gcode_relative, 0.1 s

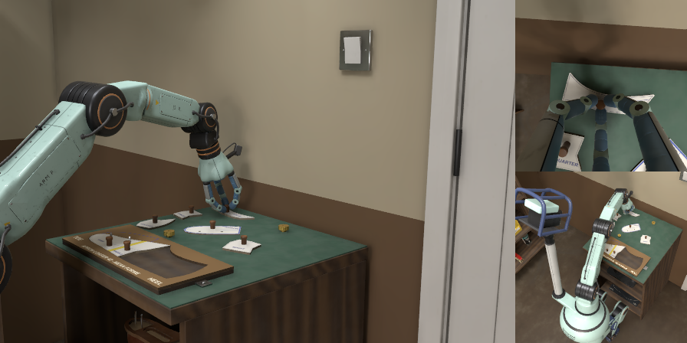R 686 163 27, 37 1 -93, -43 -89 -18, 12, tips 0 -14 147, 11 7 147, -12 7 147. Base. Camera -320 -1043 414, 67 72 -19, 73 -68 0

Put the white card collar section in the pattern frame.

G91 G1 X0.0 Y0.0 Z0.0 A0.0 B0.0 C0.0 S0.0
M100 (thumb) 0.0 3.6 -0.8
M100 (index) -3.9 -2.1 -1.8
M100 (middle) 5.1 -1.9 -1.8
